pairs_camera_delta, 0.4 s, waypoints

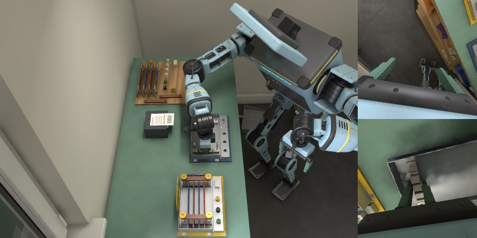R 126 147 1735, 8 65 76, 3 -76 65, 25. L 453 159 1461, 7 65 76, -64 -55 53, 110. Base. Camera 1445, -7 -65 -76

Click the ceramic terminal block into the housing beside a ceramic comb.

R: position x=+0 y=-5 z=-6 grip=+7 | L: position x=+0 y=+0 z=+0 | base forward=+0 left=+0 turn_left=+0.0
